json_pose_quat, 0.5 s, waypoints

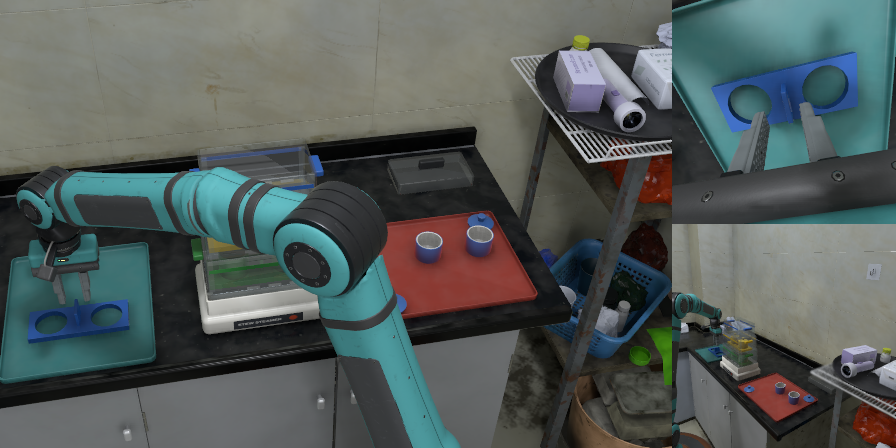R 314 707 814, 0 1 -100, -38 92 1, 32. Base. Camera -653 77 1893, 75 12 -65, 18 -98 2
{"arm": {"position": [0.314, 0.707, 0.814], "rotation": [0.000, 0.194, -0.981, -0.003], "gripper": 0.032}, "base": [0.000, 0.000, 0.000]}

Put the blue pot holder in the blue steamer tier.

{"arm": {"position": [0.317, 0.711, 0.767], "rotation": [0.001, 0.198, -0.980, -0.003]}}
